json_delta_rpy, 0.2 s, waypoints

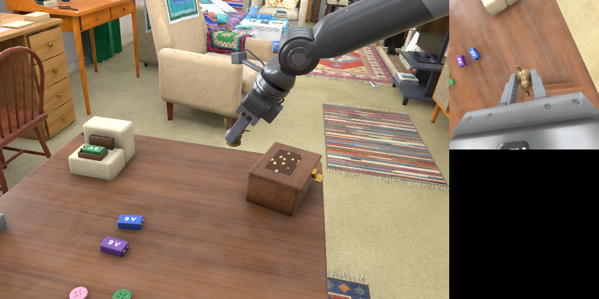R 261 -684 153, 28 -40 -87, -83 -56 0, 29. Camera 677 -123 511, -50 -71 -50, -84 55 5

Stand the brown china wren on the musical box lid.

{"arm": {"position": {"x": -86.8, "y": 47.5, "z": -9.1}, "rotation": {"roll": 0.4, "pitch": 0.3, "yaw": -12.2}, "grip": 0.22}}
